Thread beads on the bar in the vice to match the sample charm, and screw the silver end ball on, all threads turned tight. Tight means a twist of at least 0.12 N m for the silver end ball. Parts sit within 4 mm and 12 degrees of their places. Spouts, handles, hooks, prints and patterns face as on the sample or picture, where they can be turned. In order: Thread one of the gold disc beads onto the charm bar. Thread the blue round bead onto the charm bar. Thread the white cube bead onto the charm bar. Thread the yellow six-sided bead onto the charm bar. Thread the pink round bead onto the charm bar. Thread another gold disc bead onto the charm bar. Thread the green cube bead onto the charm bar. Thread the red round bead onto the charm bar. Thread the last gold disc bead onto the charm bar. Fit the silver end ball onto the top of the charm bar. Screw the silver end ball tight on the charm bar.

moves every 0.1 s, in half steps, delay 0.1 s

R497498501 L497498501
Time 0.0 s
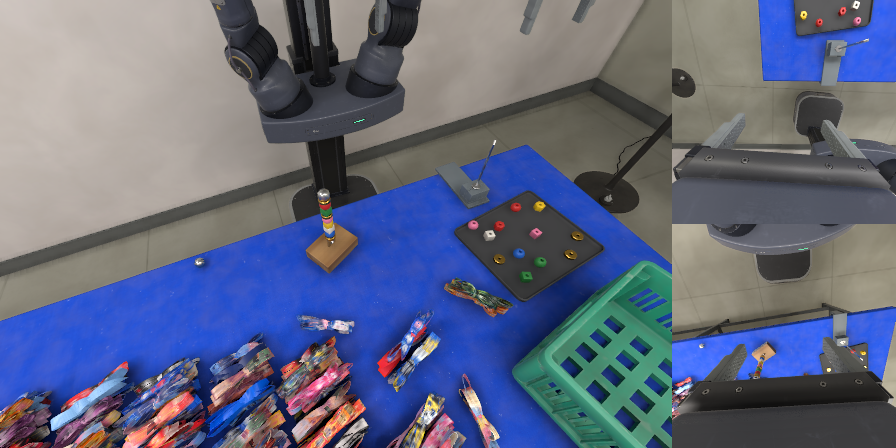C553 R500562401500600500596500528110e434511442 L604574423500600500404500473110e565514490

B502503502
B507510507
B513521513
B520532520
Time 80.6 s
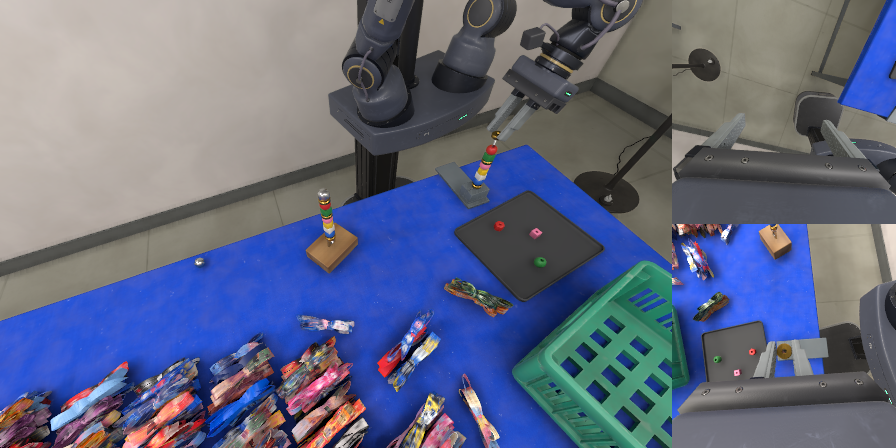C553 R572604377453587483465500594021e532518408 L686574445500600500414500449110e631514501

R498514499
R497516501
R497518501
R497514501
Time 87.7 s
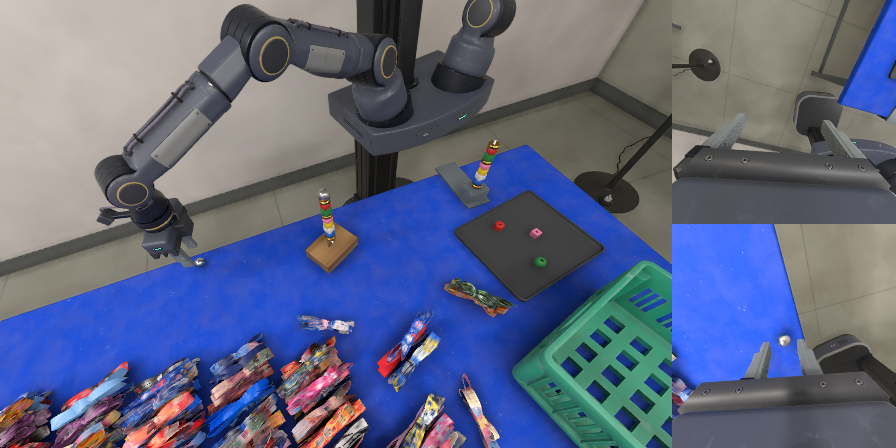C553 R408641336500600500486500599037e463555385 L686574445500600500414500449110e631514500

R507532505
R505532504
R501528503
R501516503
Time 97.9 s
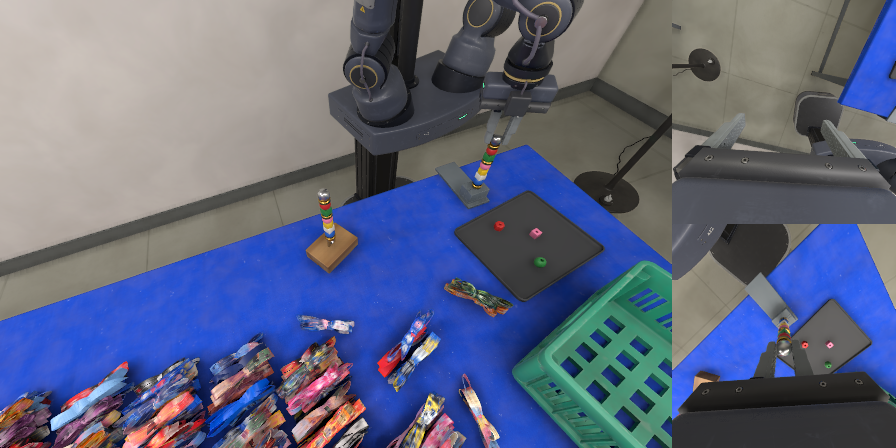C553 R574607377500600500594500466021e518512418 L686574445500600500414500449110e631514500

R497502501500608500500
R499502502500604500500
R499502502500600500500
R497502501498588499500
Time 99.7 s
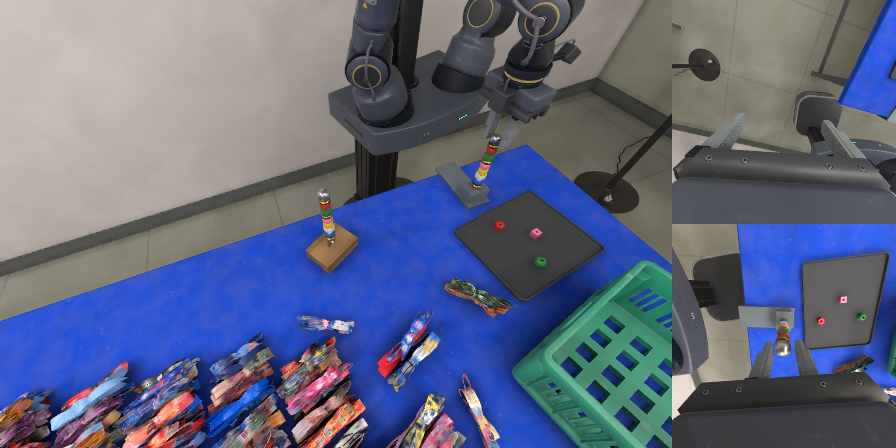C553 R574608377500600500553500416030e521511421 L686574445500600500414500449110e631514501

R497498501500396500500
R497498501500396500500
R499500502501398498500
R500500500501396498500
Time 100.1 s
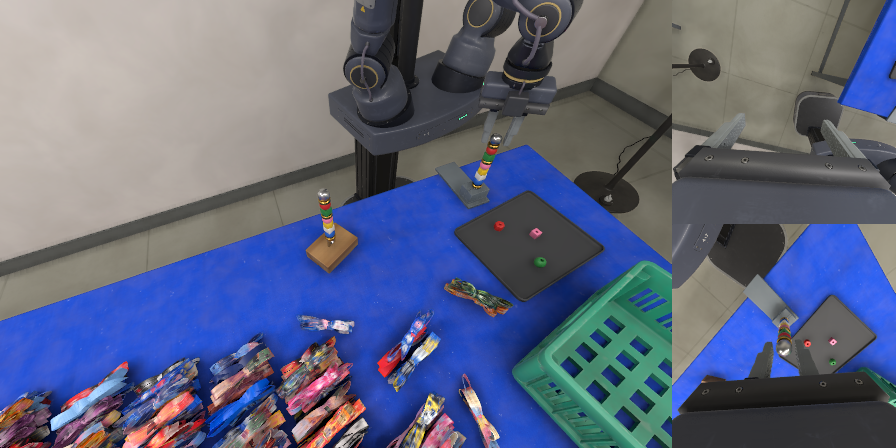C553 R573608377500600500597500477030e518512418 L686574445500600500414500449110e631514501

R497500501500398500500
R497498501500398500500
R497498501500396500500
R497498501500396500500
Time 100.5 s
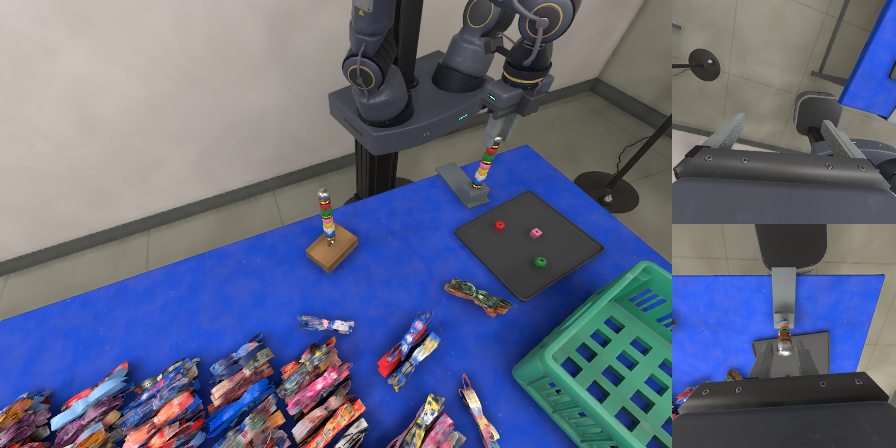C553 R574608377500600500586500551030e515513415 L686574445500600500414500449110e631514501

R499500502500398500500
R497500501500398500500
R497500501500396500500
R497498501500396500500
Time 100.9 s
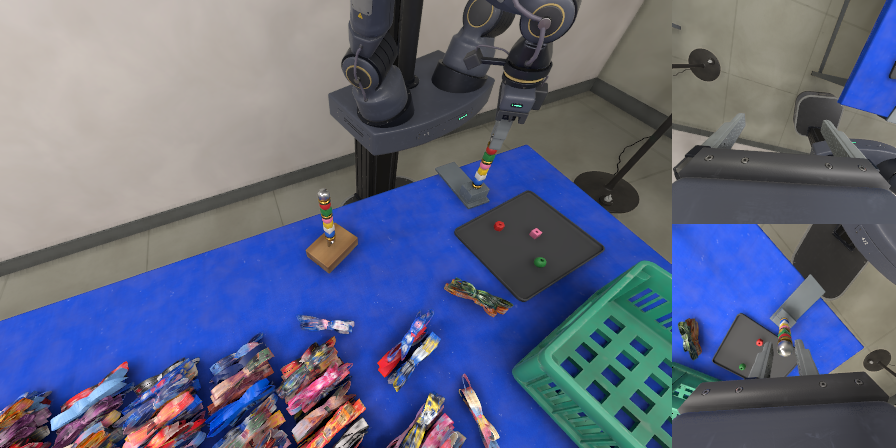C553 R574608377500600500526500596030e513513412 L686574445500600500414500449110e631514501

R499498502500396500500
R499498502500398500500
R497500501500396500500
R497500501500396500500
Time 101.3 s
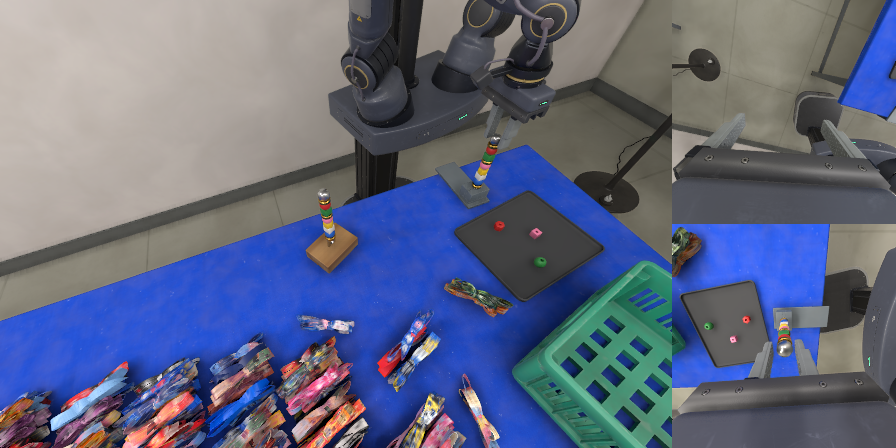C553 R574608377500600500452500588030e511514409 L686574445500600500414500449110e631514501

R497500501500396500500e496502494
R497500501500398500500
R499498502501398498500
R497498501501398498500
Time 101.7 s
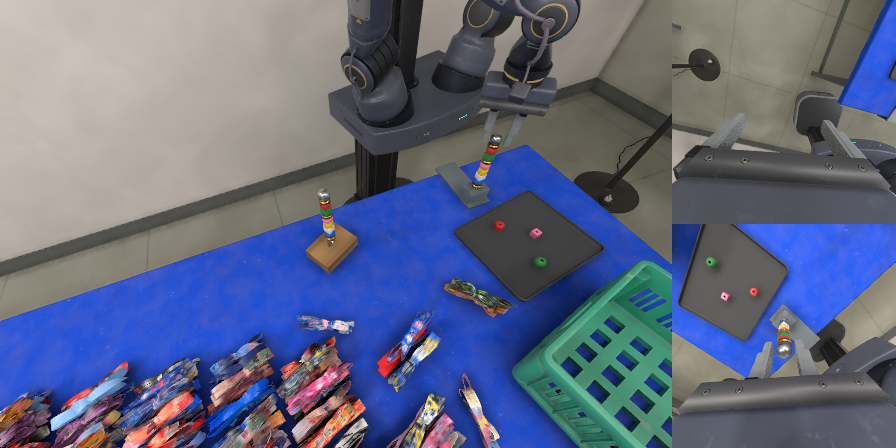C553 R574608377499600500404499529030e510515408 L686574445500600500414500449110e631514501

R497498501500396500500
R497500501500400500500
R499500502500416500500
R499500502500438500500
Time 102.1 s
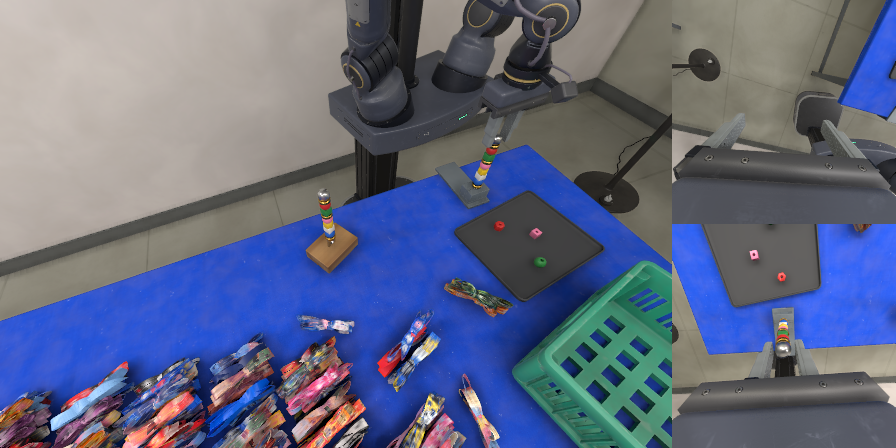C553 R574608377500600500411500455030e508516405 L686574445500600500414500449110e631514501

R499498502500464500500
R497498501
hold
R497500501501502498482
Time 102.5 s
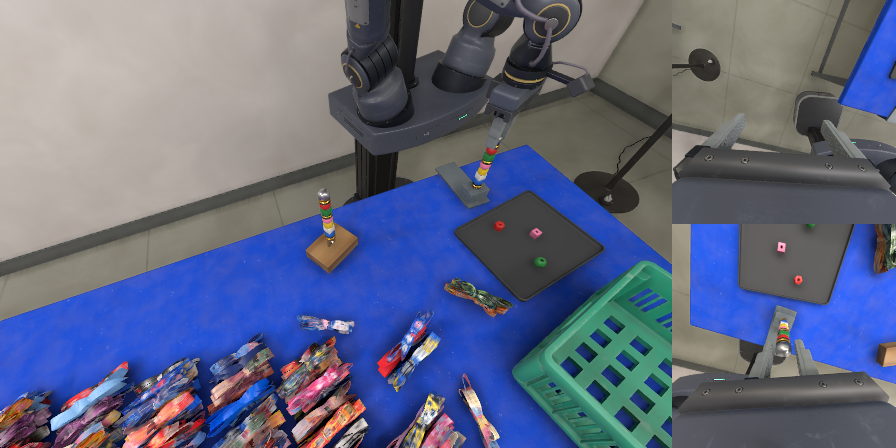C553 R574608377499600500428500431030e508517404 L686574445500600500414500449110e631514501

hold
hold
hold
hold
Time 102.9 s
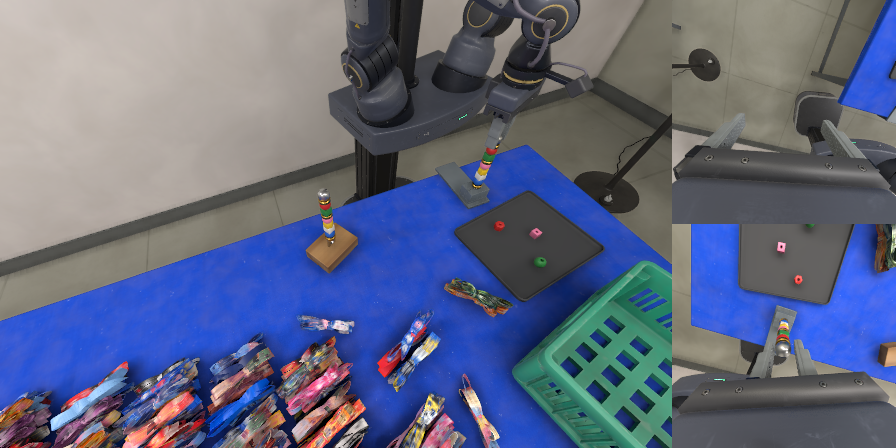C553 R574608377500600501427500431022e507517404 L686574445500600500414500449110e631514501

hold
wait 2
R499498502500522500500
R499498502500550500500
R499498502498574499500
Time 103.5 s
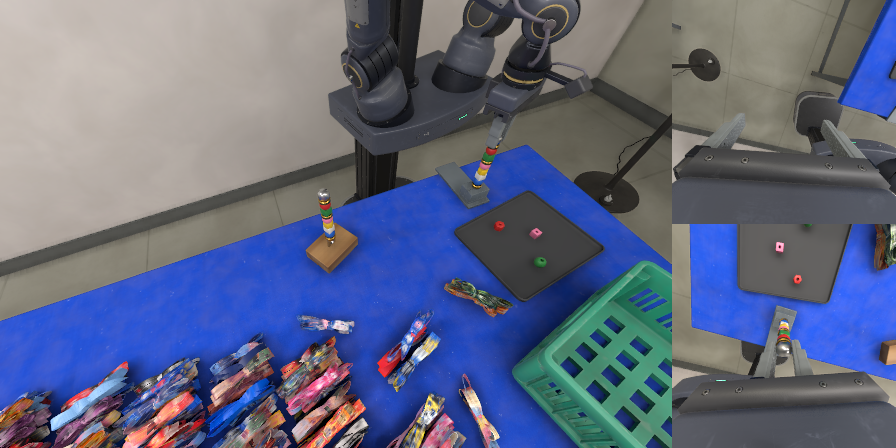C553 R574608377500600501423500436021e508517404 L686574445500600500414500449110e631514501

R497498501498592499500
R497498501500602500500
R500498500500602500500
R500498500500600500500
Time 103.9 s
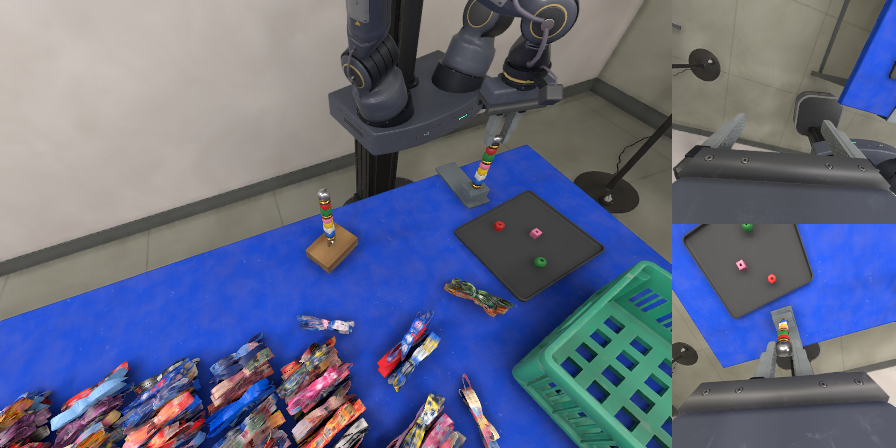C553 R573608377500600500400500496021e509516406 L686574445500600500414500449110e631514501

R499498502498602499500
R497498501498604499500
R497498501498602499500
R498498499498602499500
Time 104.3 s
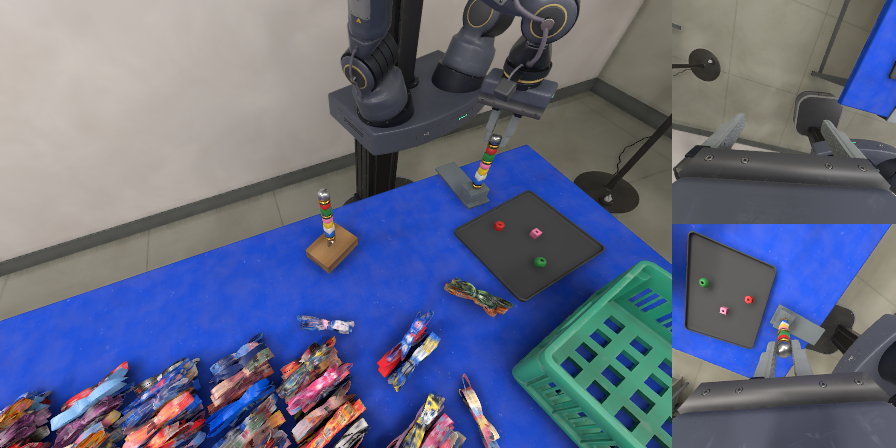C553 R574608377500600500425500566021e511515409 L686574445500600500414500449110e631514501

R500498500498604499500
R500498500498602499500
R498498499498600499500
R498498499498604499500e513494516
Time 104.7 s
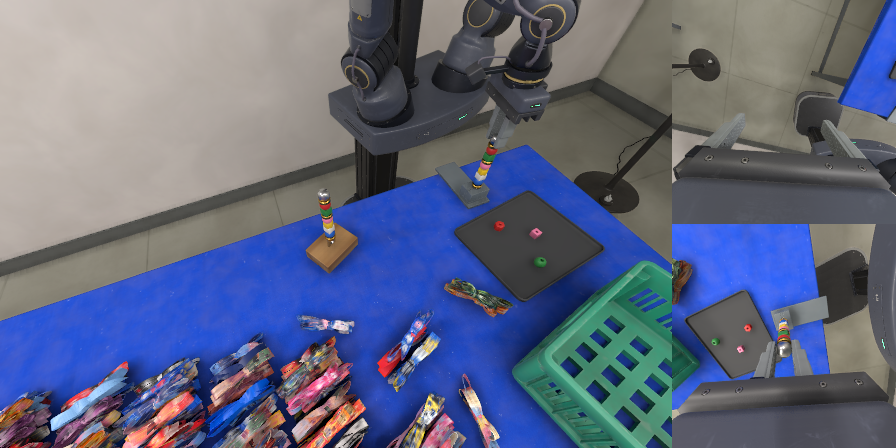C553 R574608377500600501492499600021e512514411 L686574445500600500414500449110e631514501

R498498499497602501500
R497498501497602501500
R497498501500602500500
R496498500500604500500
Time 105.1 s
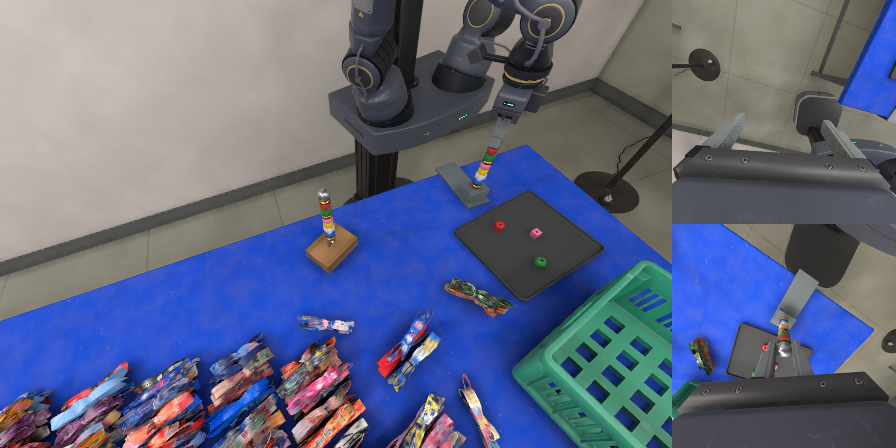C553 R574608377500600500563500577021e515513414 L686574445500600500414500449110e631514501

R497498501500604500500
R497498501499600502500
R499498502499604502500
R497500501500602500500
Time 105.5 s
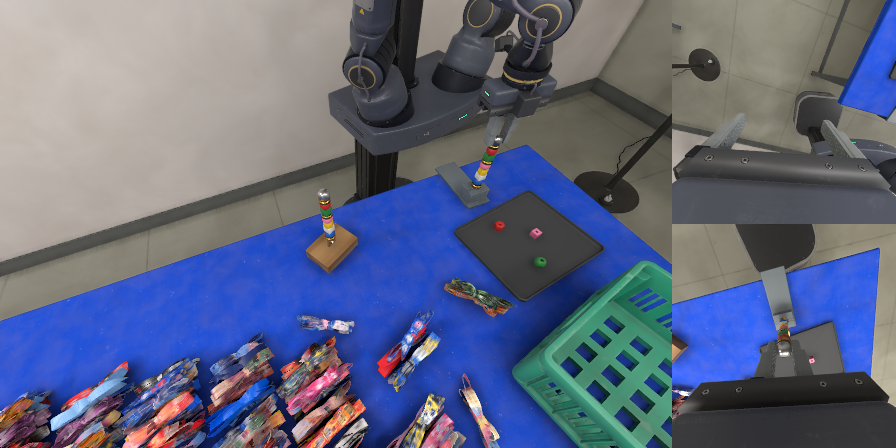C553 R574608377500600500599500511021e517512416 L686574445500600500414500449110e631514501

R497500501498602499500
R497498501498600499500
R497498501500602500500
R499498502500604500500
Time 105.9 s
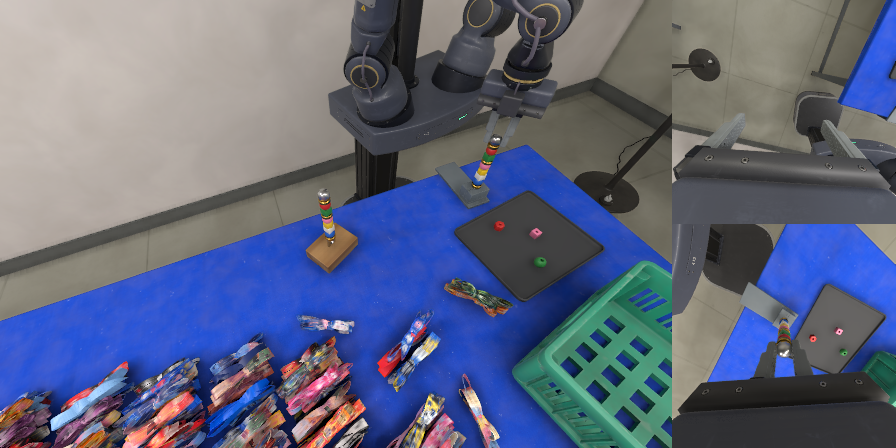C553 R574608377500600500580500440021e519511419 L686574445500600500414500449110e631514501

R499498502498600499500
R497498501498582499500e518498520
R498498499498564499510
R498498499500534500500
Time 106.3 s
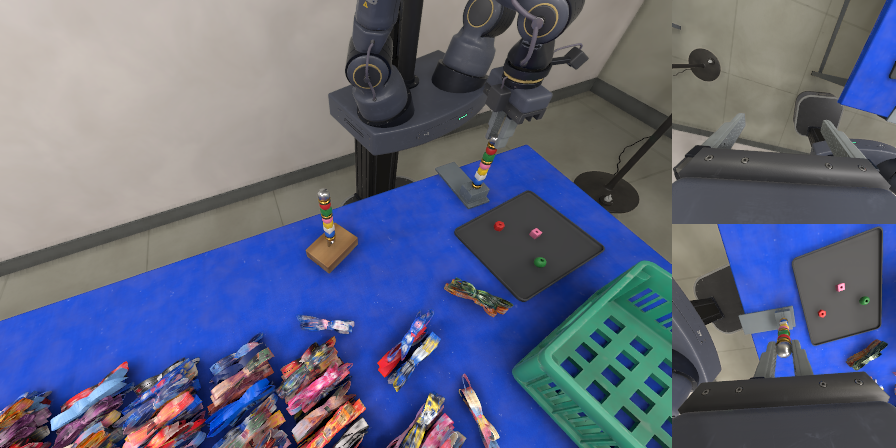C553 R574608377500600500520500402021e523511423 L686574445500600500414500449110e631514501

hold
hold
R497498501498500499500
hold
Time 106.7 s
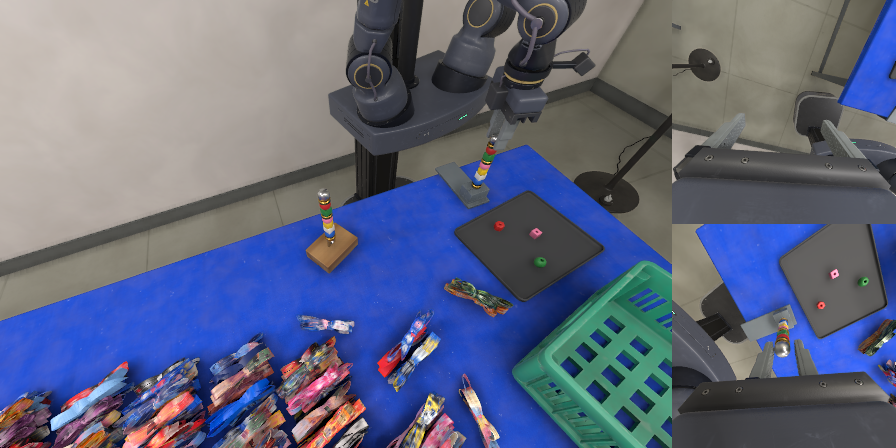C553 R574608377500600501505501400031e524511423 L686574445500600500414500449110e631514501

hold
hold
R499500502500476500500
R499500502500450500500
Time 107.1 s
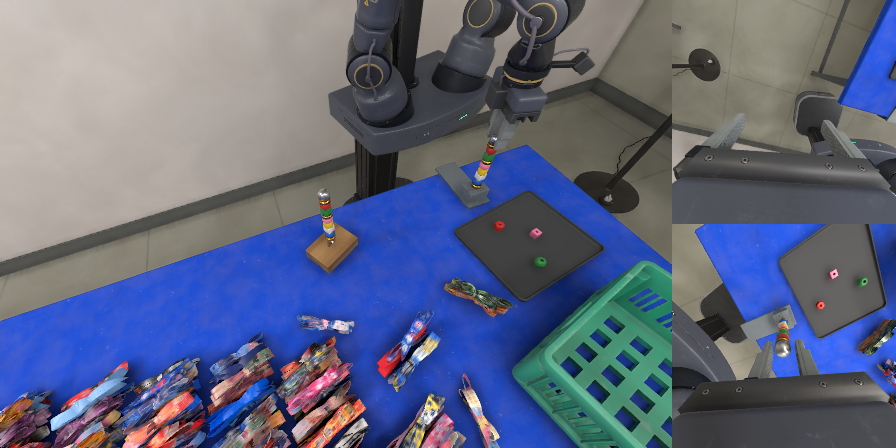C553 R574608377500600500505500400031e524511424 L686574445500600500414500449110e631514501

R497498501500424500500
R496498500500408500500
R497500501500400500500
R497500501500396500500
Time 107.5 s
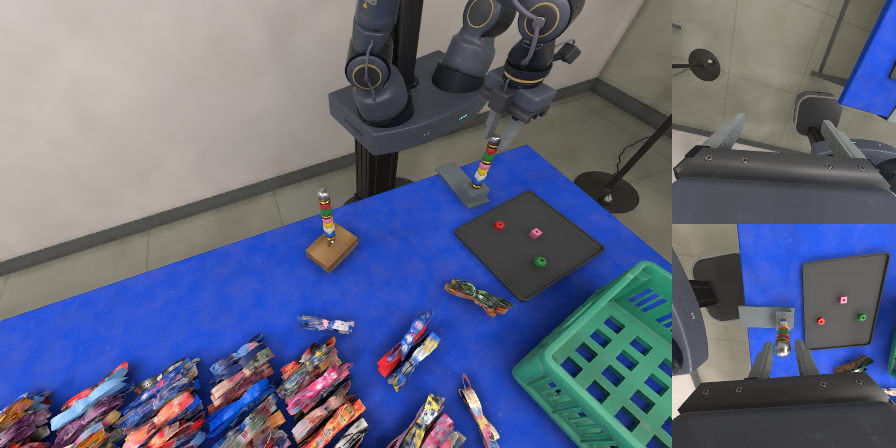C553 R574608377500600500554500416031e521511421 L686574445500600500414500449110e631514501

R497498501500398500500
R497498501500398500500
R497498501500396500500
R497500501500398500500
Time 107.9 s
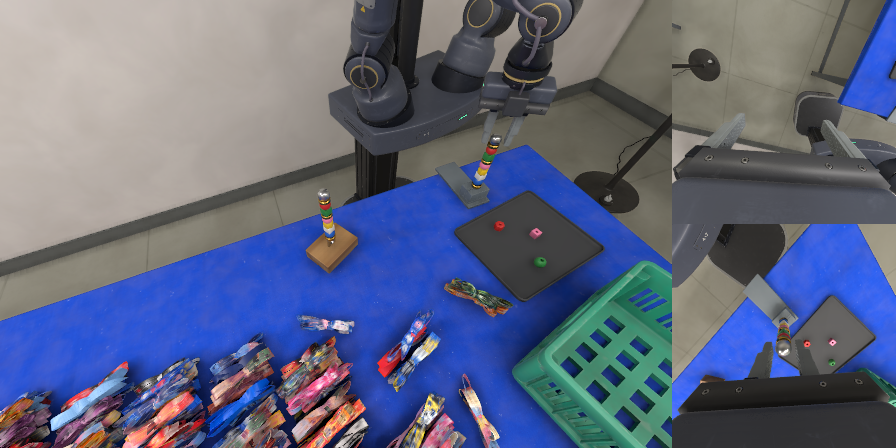C553 R574608377500600500598500478031e518512418 L686574445500600500414500449110e631514501

R499500502500398500500
R499498502502398501500
R497498501502396501500
R497500501500396500500
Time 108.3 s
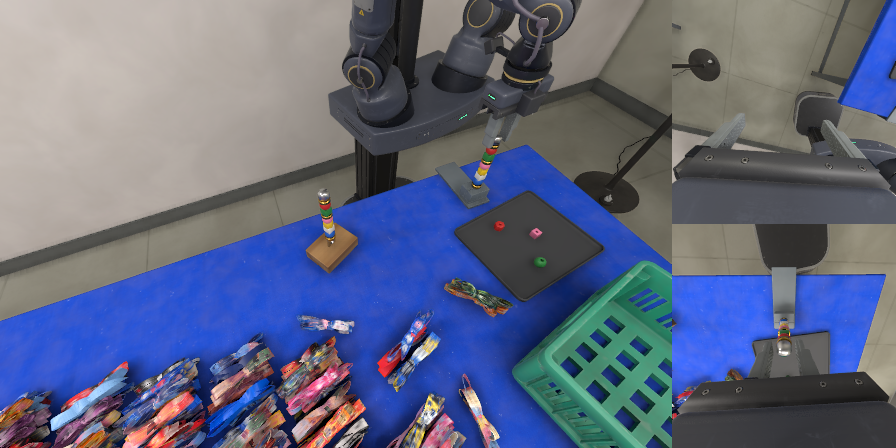C553 R574608377500600500586500551031e516513415 L686574445500600500414500449110e631514501

R497500501501396498500
R497498501500396500500
R497498501500398500500
R499500502500398500500
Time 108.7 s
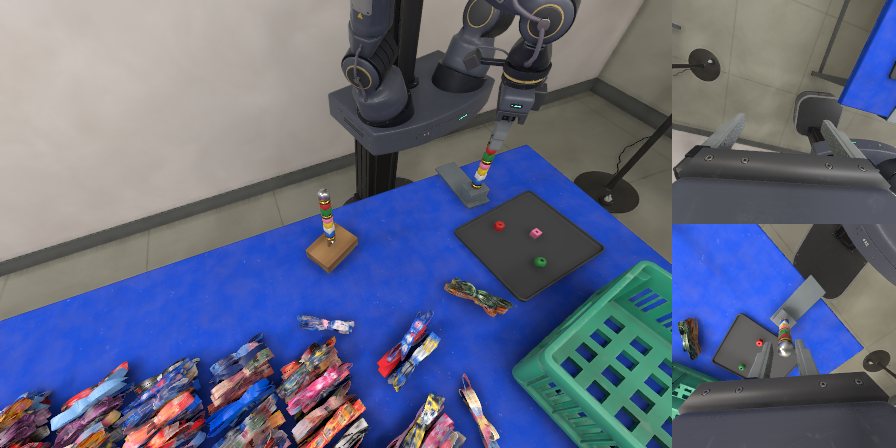C553 R574608377500600500526500597031e513513412 L686574445500600500414500449110e631514501

R499500502500398500500
R497498501500398500500
R497498501500398500500
R497498501501398498500
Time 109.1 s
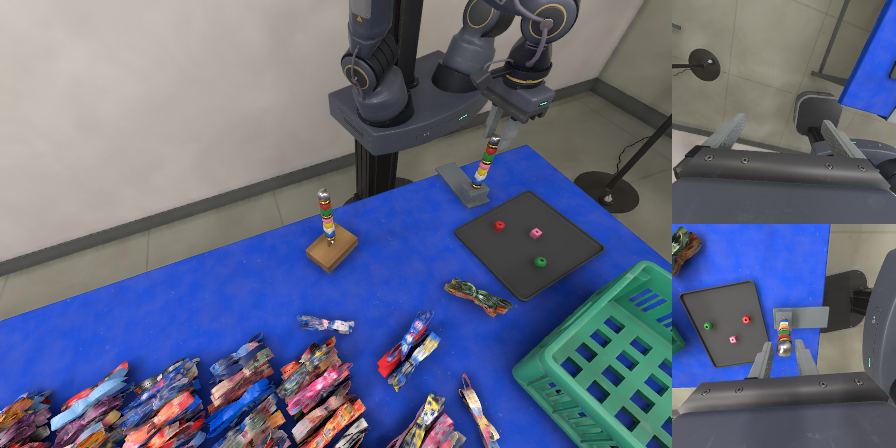C553 R574608377500600500452500587031e511514410 L686574445500600500414500449110e631514501

R497500501500396500500
R497500501500398500500
R499500502500396500500
R500498500500398500500
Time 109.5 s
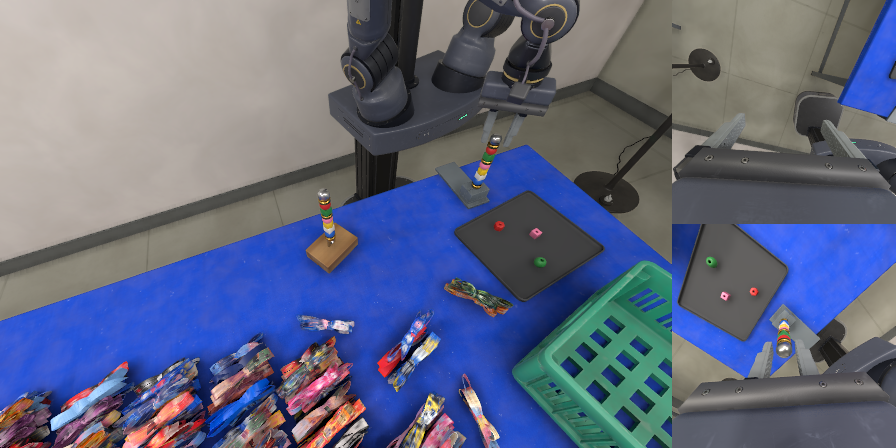C553 R573608377500600500404500529031e510516407 L686574445500600500414500449110e631514501

R499498502500398500500e496502494
R497500501501402498500
R497500501501418498500
R497498501500436500500
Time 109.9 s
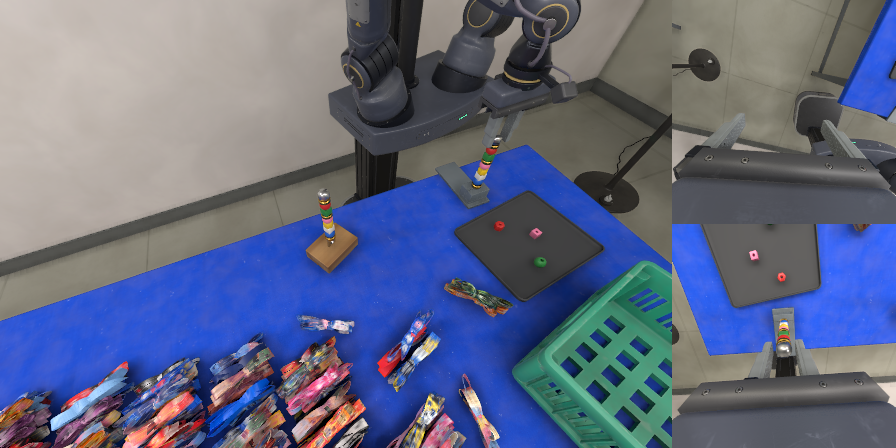C553 R574608377500600500410500456031e508516405 L686574445500600500414500449110e631514501

R499498502500464500500
hold
hold
R497498501500502500481
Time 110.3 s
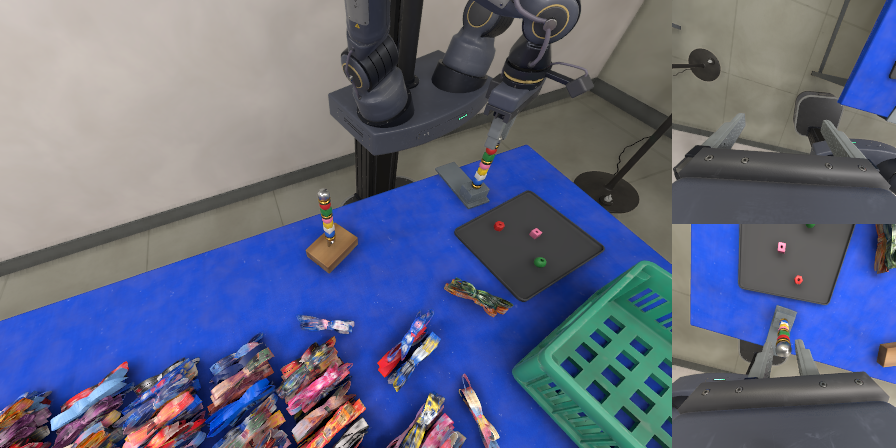C553 R574608377500600500428500431031e508517404 L686574445500600500414500449110e631514501

hold
hold
hold
hold
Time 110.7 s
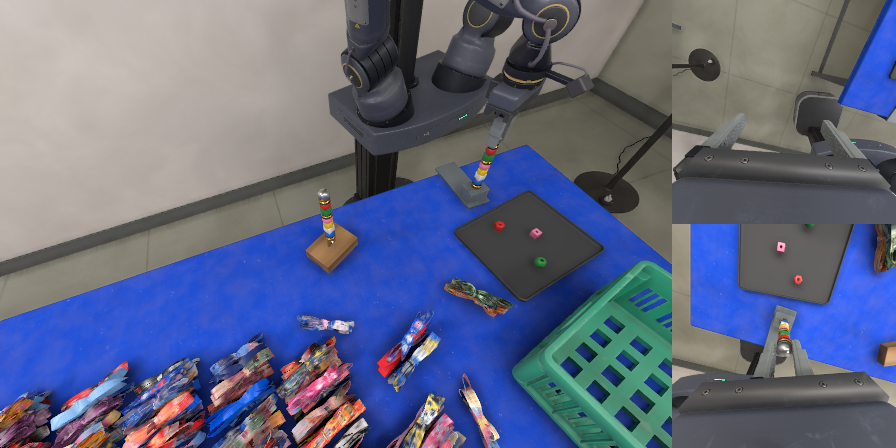C553 R574608377500600500427500431022e508517404 L686574445500600500414500449110e631514501

hold
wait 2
R499500502500522500500
R499500502500550500500
R497500501498574499500
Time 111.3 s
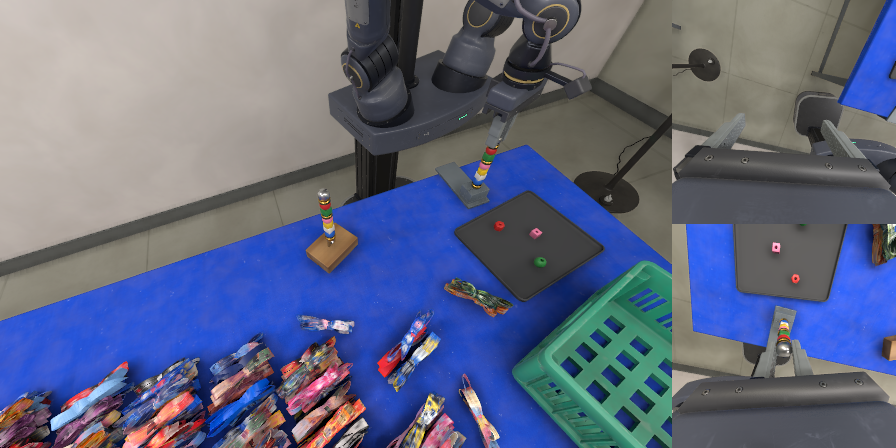C553 R574608377500600500420500440021e508517404 L686574445500600500414500449110e631514501

R497500501498594499500
R497500501500600500500
R498500499500602500500
R499500502500602500500
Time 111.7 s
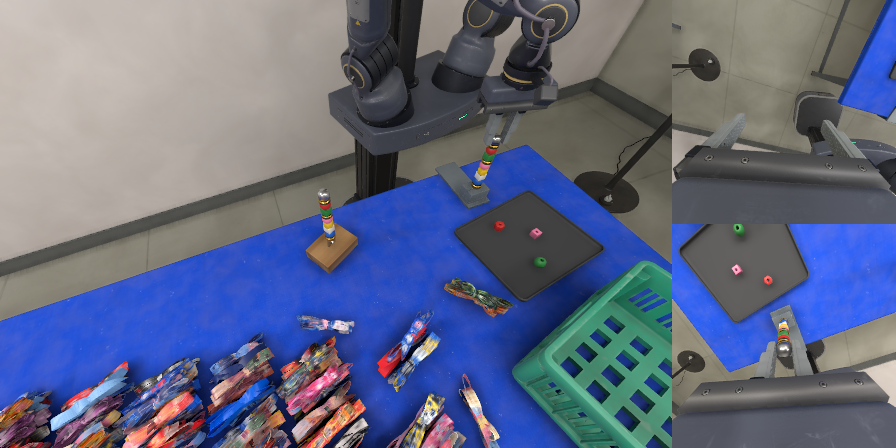C553 R574608377500600500400500504021e509516406 L686574445500600500414500449110e631514501

R499500502498604499500
R499500502498604499500
R498500499498602499500
R498500499498602499500
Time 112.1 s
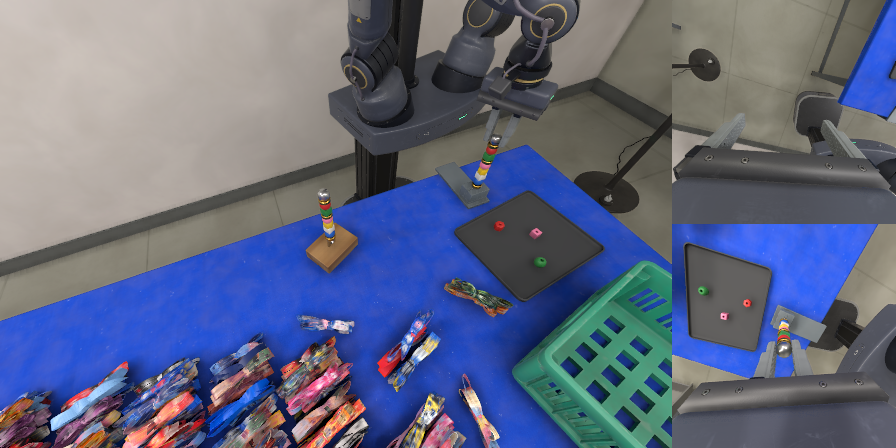C553 R574608377499600500432499573021e511515409 L686574445500600500414500449110e631514501

R498500499498602499500
R500500500498604499500
R500500500498602499500
R498500499498602499500
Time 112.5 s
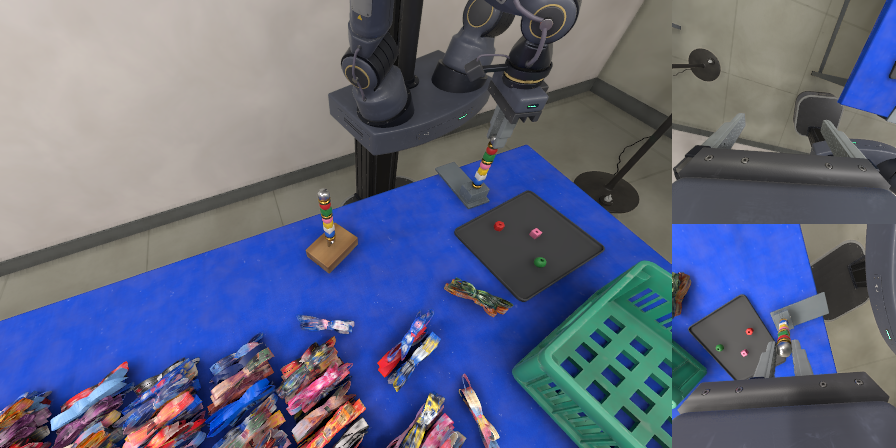C553 R574608377499600501501499600021e513514411 L686574445500600500414500449110e631514501

R498500499498604499500
R498500499498604499500
R497500501497600501500e514494519
R497500501497602501500
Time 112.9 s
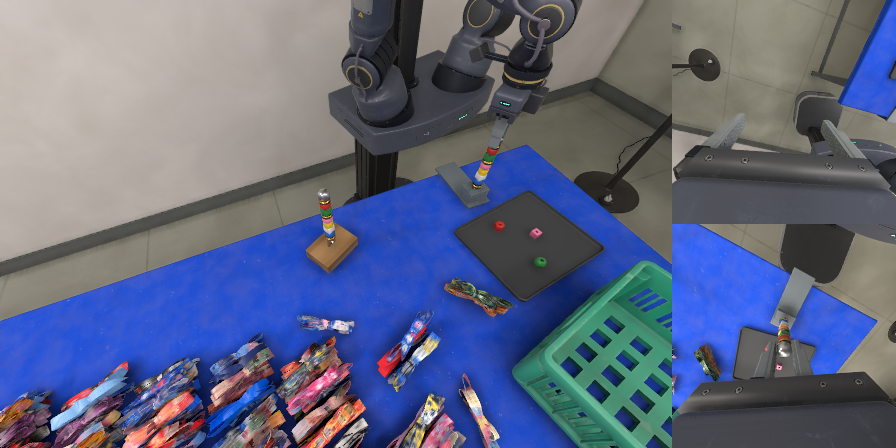C553 R574608377500600501570499571021e514513413 L686574445500600500414500449110e631514501

R497500501499604502500
R496500500500602500500
R497500501500602500500
R497500501500604500500
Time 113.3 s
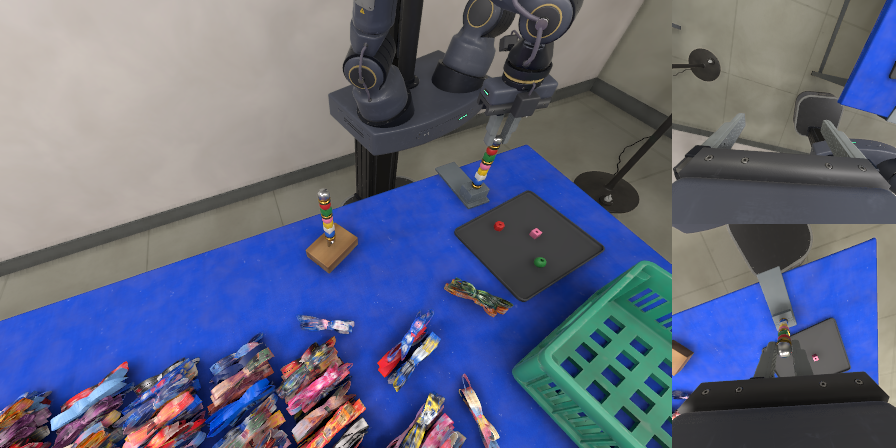C553 R574608377500600500600500502021e517512416 L686574445500600500414500449110e631514501

R497500501500602500500
R497500501500602500500
R499500502500602500500
R499500502500602500500
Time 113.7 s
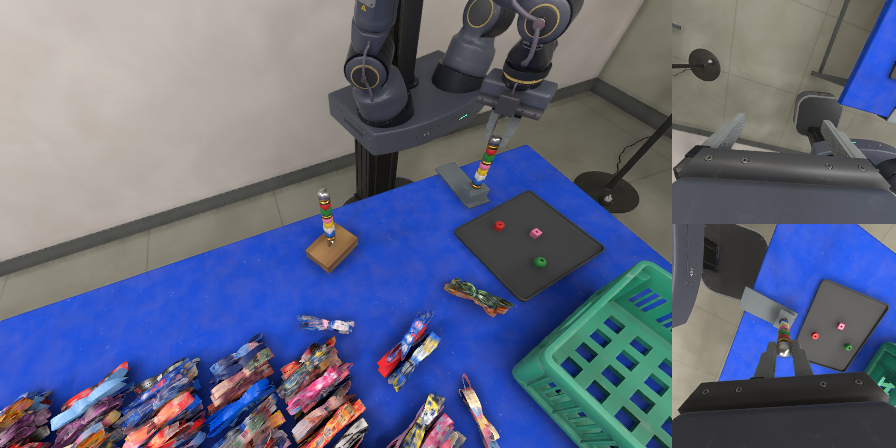C553 R574608377500600500573500431021e519511419 L686574445500600500414500449110e631514501

R497500501498598499500
R497500501498582499500
R497500501500562500510
R498500499500534500500
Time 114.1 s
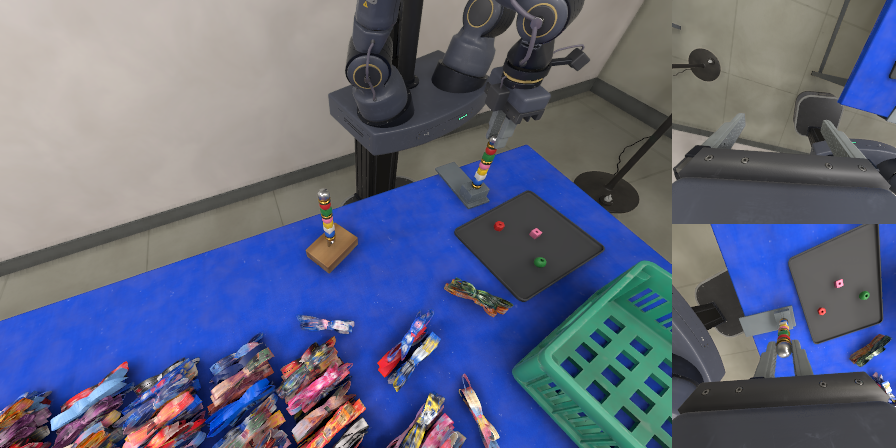C553 R574608377500600500515500401021e522511422 L686574445500600500414500449110e631514501

R498500499500512500500
hold
R497500501498500499500
hold
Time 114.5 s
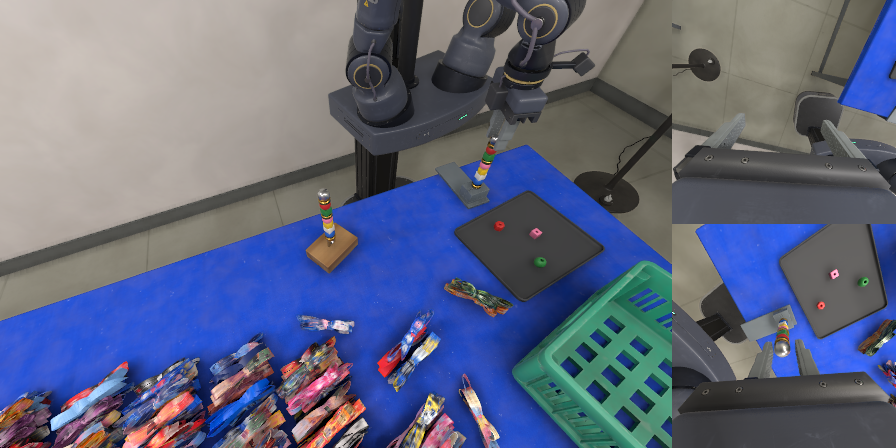C553 R574608377500600501505501400031e524511423 L686574445500600500414500449110e631514501

hold
hold
R499498502500476500500
R499498502500450500500
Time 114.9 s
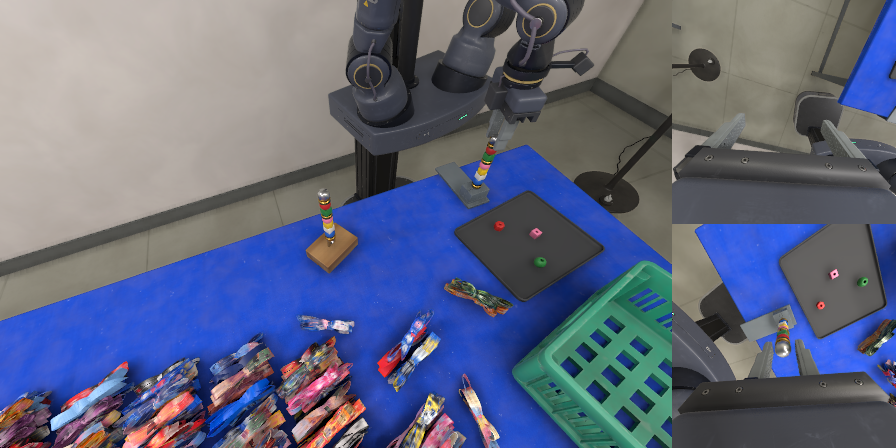C553 R574608377500600500507500400031e523511423 L686574445500600500414500449110e631514501

R497500501500426500500
R497500501500408500500
R497498501500400500500
R497498501500396500500
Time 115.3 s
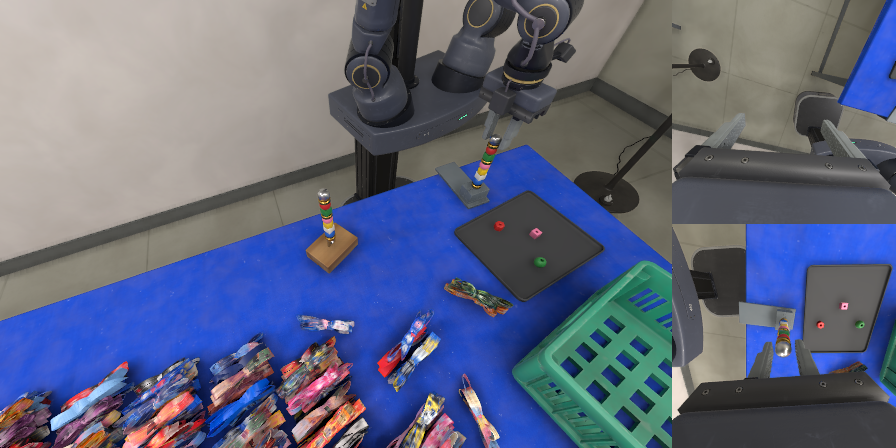C553 R574608377500600500562500422031e521511421 L686574445500600500414500449110e631514501

R497498501500398500500
R497500501500398500500
R497500501500400500500
R497498501500398500500
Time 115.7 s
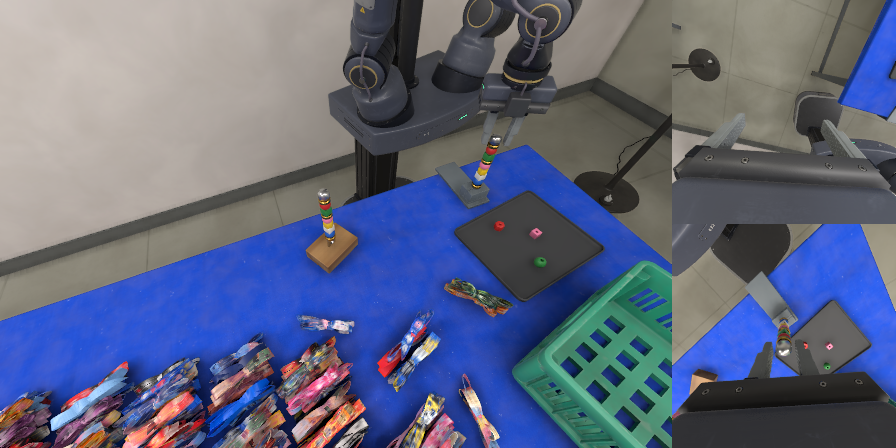C553 R574608377500600500599500487031e518512417 L686574445500600500414500449110e631514501

R497498501500398500500
R499500502502398501500
R500500500502396501500
R498498499500396500500
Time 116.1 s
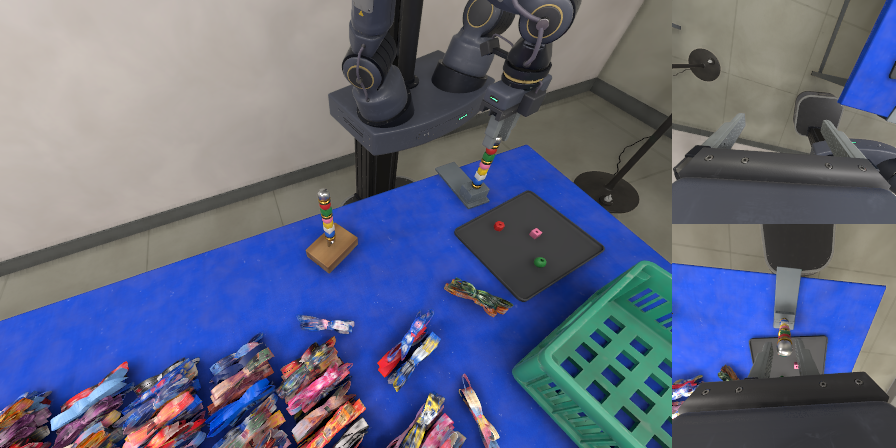C553 R574608377500600500581500559031e515513414 L686574445500600500414500449110e631514501

R497498501500396500500
R497500503500398500500
R497500501500398500500
R497498501500398500500
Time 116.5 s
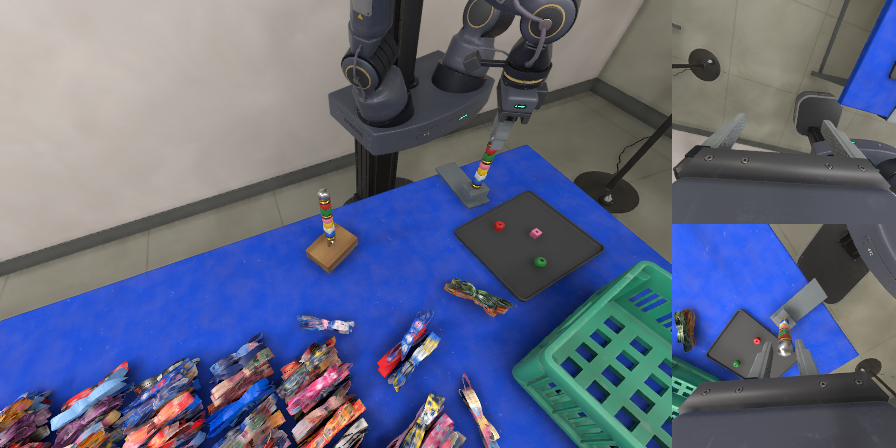C553 R574608377500600500517500599031e513514412 L686574445500600500414500449110e631514501

R499498502501398498500
R499500502501398498500e496502494
R497500501500396500500
R497498501500398500500
